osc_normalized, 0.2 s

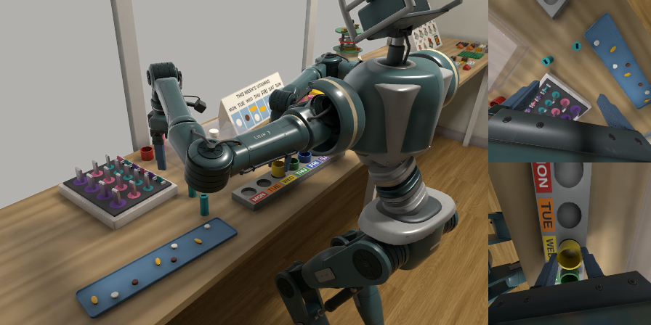R 261 148 61, 1 -1 -100, 94 34 1, 43. L 328 475 181, 1 0 -100, -64 77 -1, 110. Base. Camera -516 896 685, 68 -54 -50, -62 -79 0

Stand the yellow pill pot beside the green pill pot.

[0.000, 0.002, -0.058, 0.000, 0.000, 0.000, 0.43, 0.000, 0.000, 0.000, 0.000, 0.000, 0.000, -1.00, 0.000, 0.000, 0.000]
